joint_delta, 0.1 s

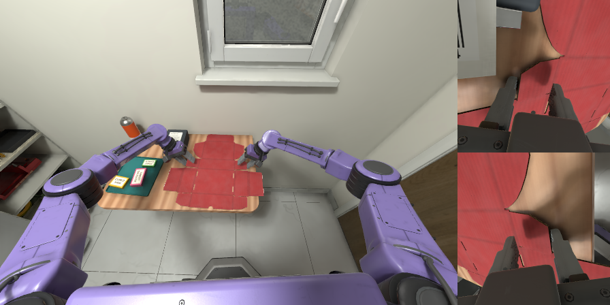R joints 76 34 83 73 -56 -62 52, 589 -101 27, 5 48 -87, -9 -87 -48, 45. L joints 75 32 85 53 -39 -80 27, 617 187 26, -5 -48 -88, -9 -87 48, 45. Torso joints 722. Base. Camera 127 -3 675, 64 -3 -77, -4 -100 0

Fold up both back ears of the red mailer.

R513496510512506488523500 L518511500537504501532500
